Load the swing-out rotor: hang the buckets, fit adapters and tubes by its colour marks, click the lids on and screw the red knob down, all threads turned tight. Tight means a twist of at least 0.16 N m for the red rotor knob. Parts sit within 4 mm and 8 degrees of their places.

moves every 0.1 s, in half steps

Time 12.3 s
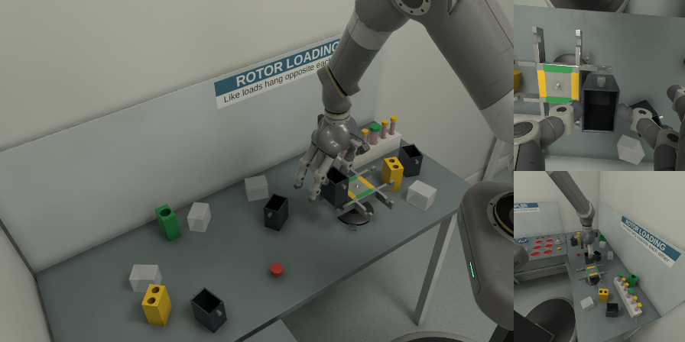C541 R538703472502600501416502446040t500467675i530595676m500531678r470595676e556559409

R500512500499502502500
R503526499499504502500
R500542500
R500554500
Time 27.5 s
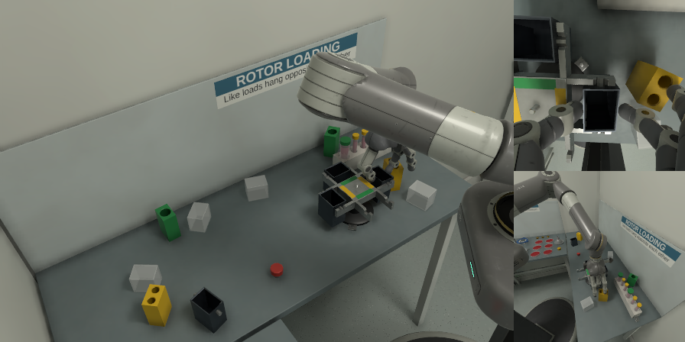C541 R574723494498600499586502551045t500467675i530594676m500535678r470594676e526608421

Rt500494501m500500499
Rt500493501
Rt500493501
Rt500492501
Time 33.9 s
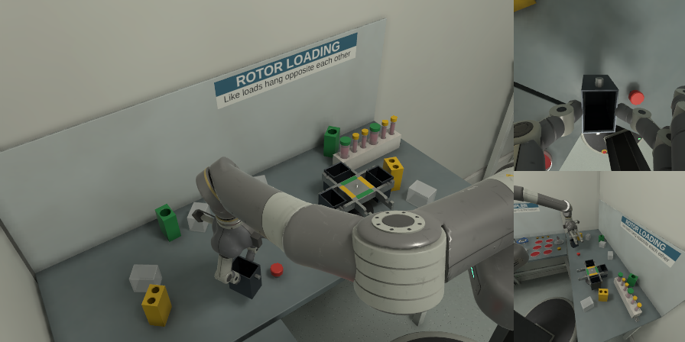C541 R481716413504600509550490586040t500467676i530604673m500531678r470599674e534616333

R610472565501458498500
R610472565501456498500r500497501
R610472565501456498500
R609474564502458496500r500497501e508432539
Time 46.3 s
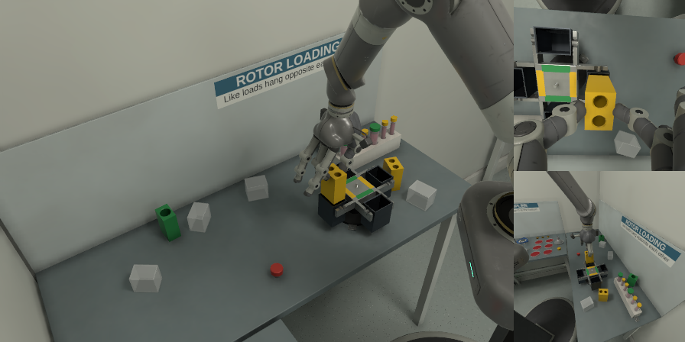C541 R538699471497600498415496447032t500471676i530605672m500527678r470594676e557558407

R500500500
R500514500
R501530498
R501546498
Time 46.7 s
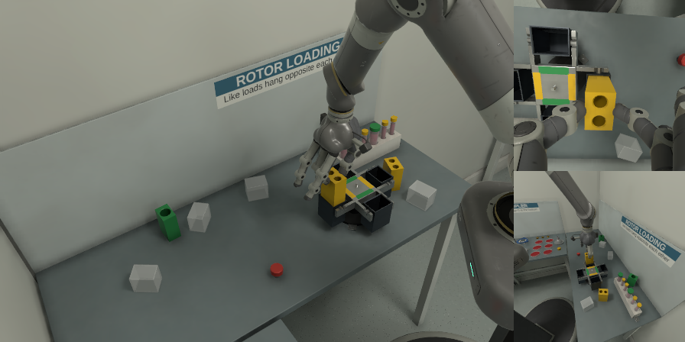C541 R538704471497600498415496448032t500471676i530606672m500527678r470594676e555560409

R500556500
R500560500
R500558500t500511497i500502499m500483495e477532529
R500544500t500504499i500501500m500494499e483526523
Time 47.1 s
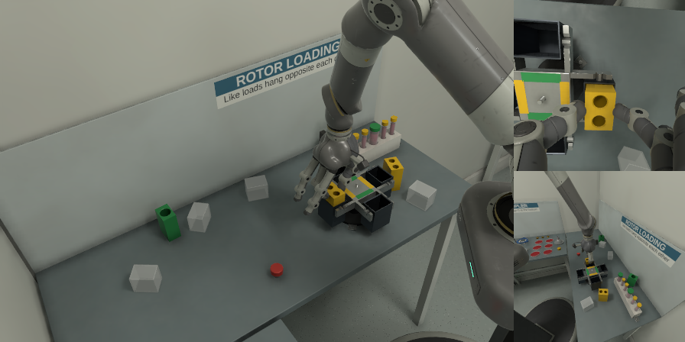C541 R538717471497600498415497448033t500471676i530606672m500527678r470594676e550567415

R500530500t500499500m500501500e490516518
R503514499t500498500m500502500e495506509
Rt500497500m500503500e499500502
Rt500496500m500503500
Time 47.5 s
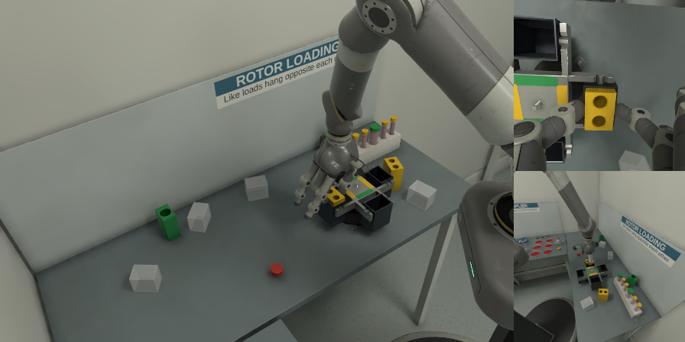C541 R538720471497600498415496448038t500468676i530605672m500530678r470594676e548569418

Rt500495500i500509494m500504500r500514493
R500500500i500507495r500520489
Rt500499500i500513490m500500499
R496482500t500499500i500509493m500501500r500518488
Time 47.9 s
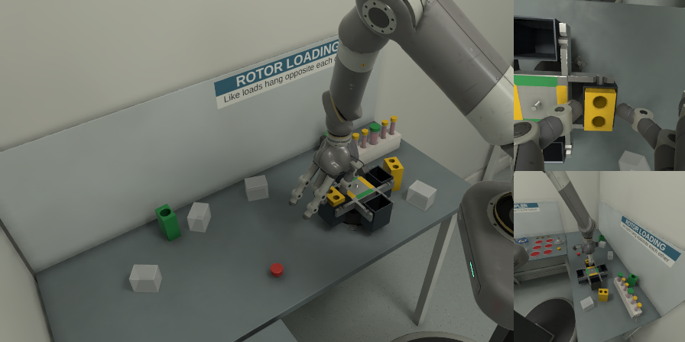C541 R538720471497600498415496448044t500465676i530611668m500533678r470613666e548569418

R491454500t500499500m500501500
R462444499501500503500i500507495r500509493
R421454498503500504500e489496453
R390476497507498504500i500505496r500502498e468514451
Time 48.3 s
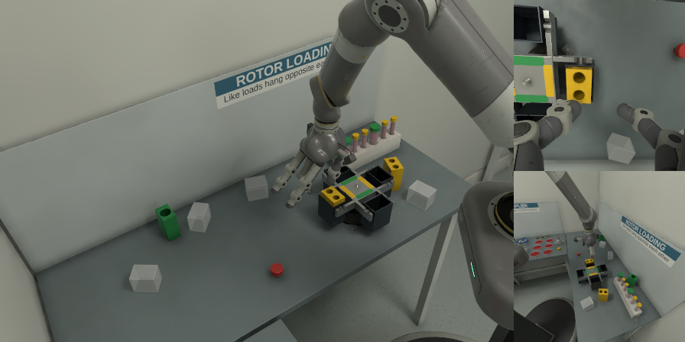C541 R526709471495600500415495447046t500464676i530618663m500534678r470623659e549565410

R379496496510498503500i500507494
R378506495512500507500
R378508495513498509500r500503497
R377508496513498509500i500502498e458542468
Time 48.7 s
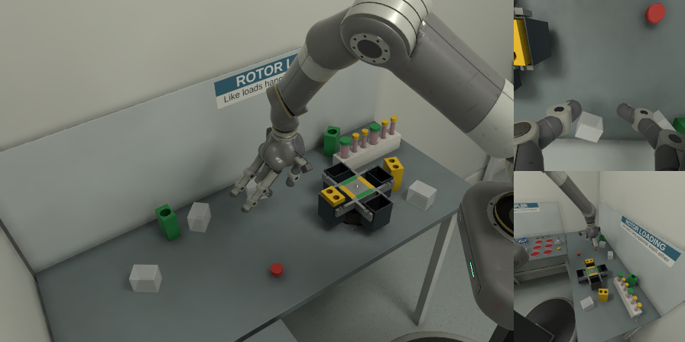C541 R498710470490599508416496446046t500464676i530624658m500534678r470622659e540572402

R377508496511498508500e455548466
R378510495513498509500
R377508496513498509500i500502498
R377508496513498509500i500503497
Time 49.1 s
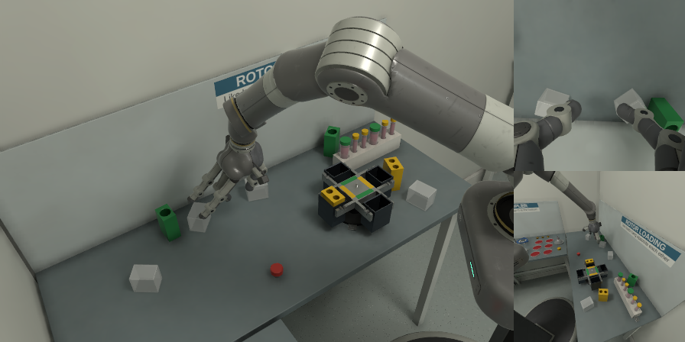C541 R471712470485597517417497445046t500464676i530622659m500534678r470622659e530584395

R377508496513498509500e462566474
R377510496513498509500e463572475
R378508497513498509500e466576484
R380508498511498508500e469582494
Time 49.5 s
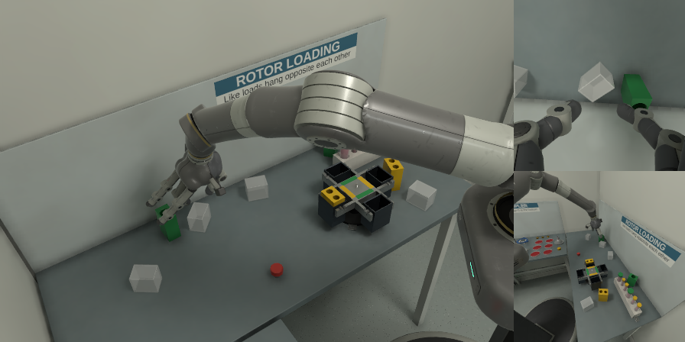C541 R447713469480595525417497444046t500464676i530622659m500534678r470622659e522600391

R382508499509498509500e473586508
R398508499507498508500
R420506500
R449504502
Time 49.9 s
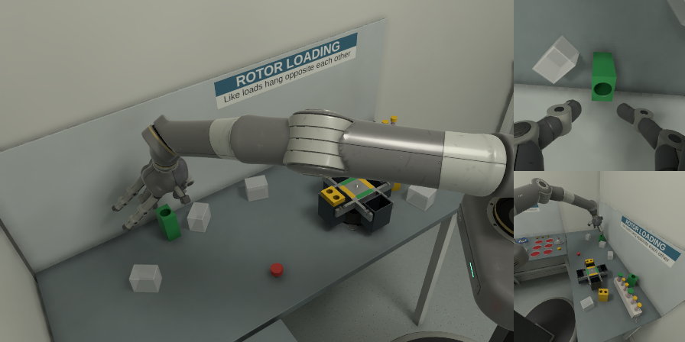C541 R424715468477593529418497443046t500464676i530622659m500534678r470622659e517618394

R479502505
hold
hold
hold
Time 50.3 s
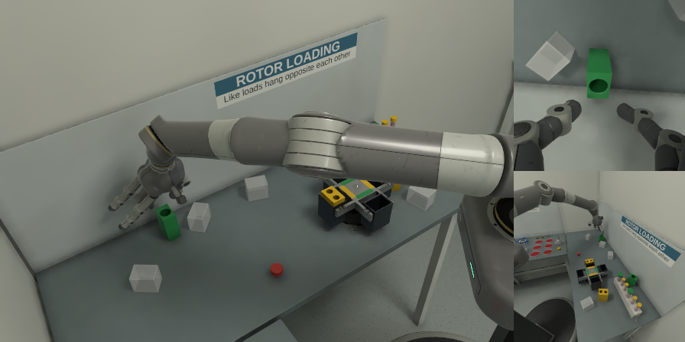C541 R422715468476593529418496443046t500464676i530622659m500534678r470622659e517621396

R499518502
R499534502
R502546501
R502546501t500505500i500503497m500495500r500502498
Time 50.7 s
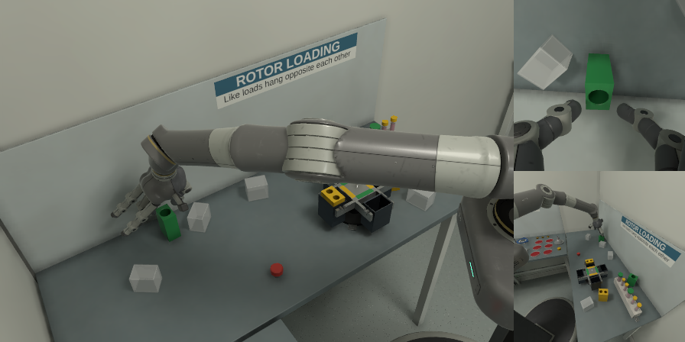C541 R422723468476593529418496443046t500464676i530622659m500534678r470622659e516625397

R502538501
R500526500t500505500m500495500
R498512499t500505500i500503497m500495500r500503497
R500504500t500505500m500495500
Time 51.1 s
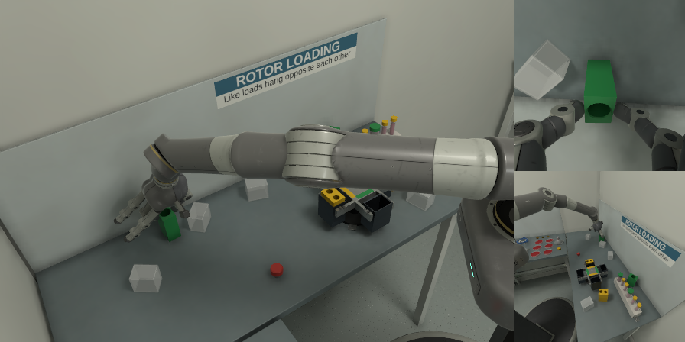C541 R422728468476593529418496443036t500469676i530621660m500528678r470621660e516629398

Rt500501500m500499500
Rt500505498i500502498m500491497r500502498
Rt500511496i500499501m500483494r500499501
Rt500515495i500495504m500477492r500495504
R500496500i500492506r500493506
R500472500i500492506r500492506
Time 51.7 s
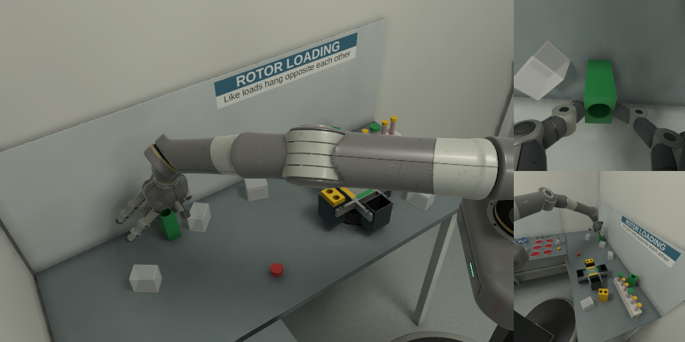C541 R422728468476593529418496443032t500471675i530618663m500527678r470618663e516628398

R502444501500502500500i500492506r500493505
R514416503500508500500i500492505r500495503
R535402508501514498500e508432465
R563414514501526498500i500498501r500501499
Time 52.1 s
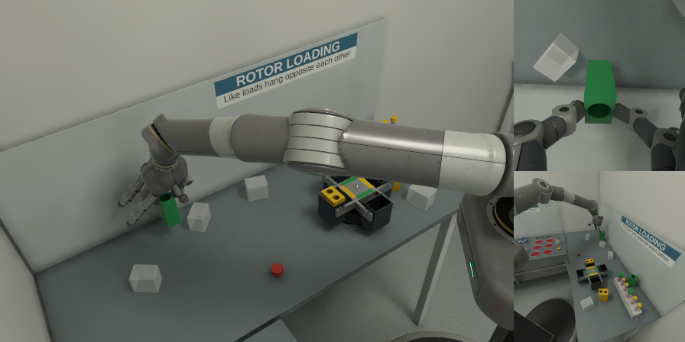C541 R424714469477593530416496446032t500471675i530607671m500527678r470606672e517616394

R590438522500536500500i500496502
R607466529500544500500i500495503
R615484531499548497500e512468457
R616492529499550497500i500496502e508484461
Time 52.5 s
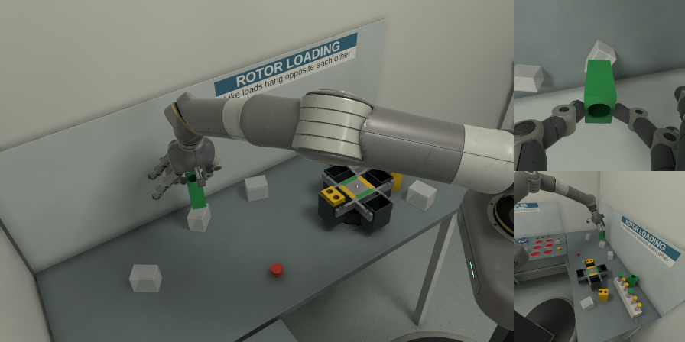C541 R448702475487593535403496476032t500471675i530602673m500526678r470603673e521604384

R616492529501552498500
R620492531501552498500
R617492532499550497500i500498501
R615492531499550497500e500500491
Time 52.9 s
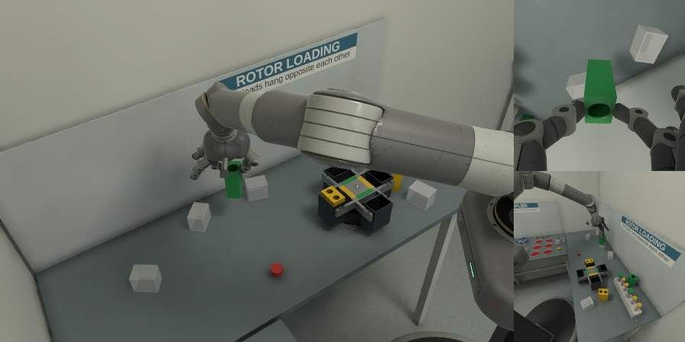C541 R471701481499593538401495509032t500471675i530599675m500526678r470603673e523600379

R617492532499552497500e497506496
R617494532499552497500e496508503
R617494532501550498500e496508507
R617492532501550498500e496506516
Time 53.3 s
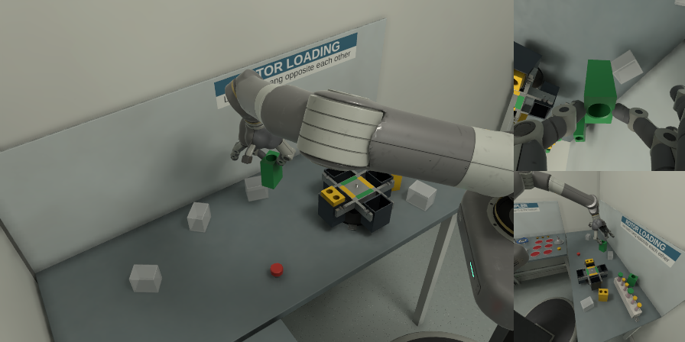C541 R496699488514593535411496546032t500471675i530598675m500527678r470603673e522600378

R617490532499550497500e496506525
R616492534498548499500e496506532
R614494533500544500500
R613492530501534498500
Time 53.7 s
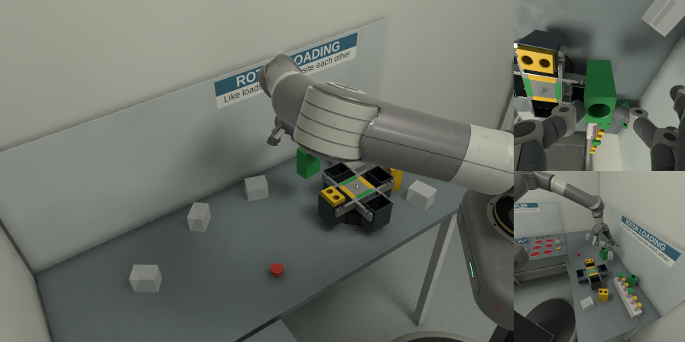C541 R526697496526593526437496578032t500471675i530598675m500527678r470603673e522601385

R605494528499522497500
R577504522500512500500
R546516512e498508517
R519512503501500498500e494514506
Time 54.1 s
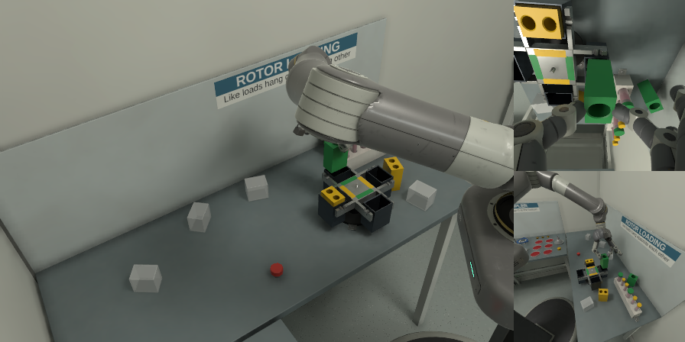C541 R543698500529593523446496584032t500471675i530598675m500526678r470603673e523599392

R504504500e497506501
hold
hold
R498500499
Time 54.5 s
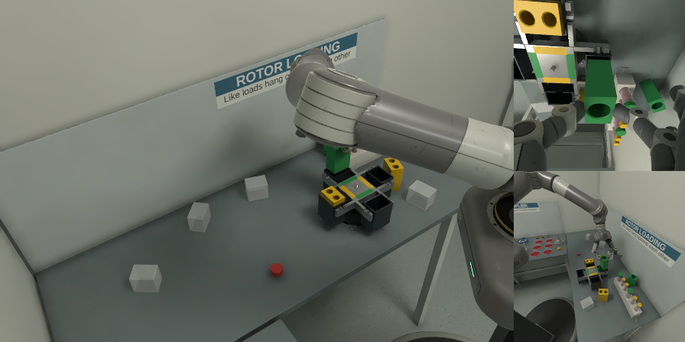C541 R544699500530593523446496584032t500471675i530598675m500526678r470603673e522600392

R501504498501502498500
R501516498
R500530500
R500546500
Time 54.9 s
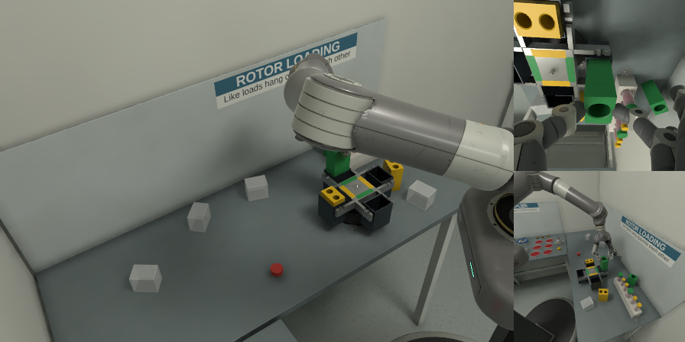C541 R544703500531592523447496585032t500471675i530598675m500526678r470603673e521602392

R500558500
R500560500
R501556498t500511497i500499500m500483495r500504498e491534509
R500544500t500504499m500494499r500501499e493528505
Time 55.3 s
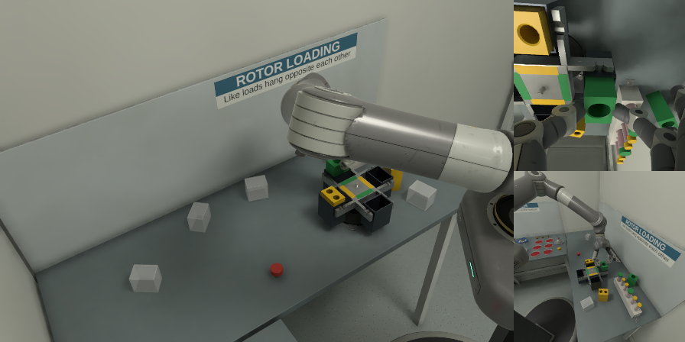C541 R544716500531592523447497585032t500471675i530598675m500527678r470603673e519610395

R500530500t500499500i500501500m500501500r500501500e495518504
R500514500t500498500i500501500m500502500r500499501
Rt500496500m500503500r500496503
Rt500496500m500504500
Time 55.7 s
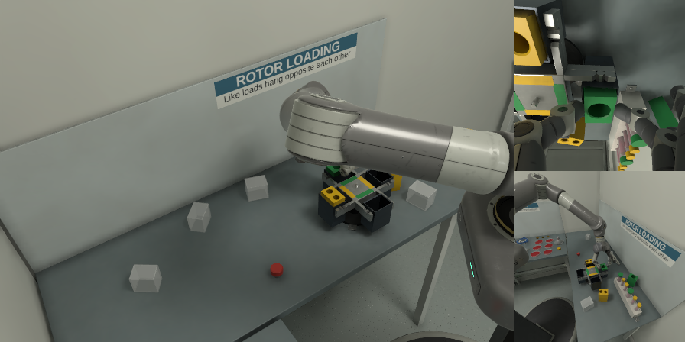C541 R544720500531592523447496585037t500468676i530598675m500529678r470604673e518612396

Rt500496500i500503498r500502499
Rt500498500i500508495r500509494
R503496499t500498500i500515491m500502500r500513492
R509476500500502500500i500516490r500517488
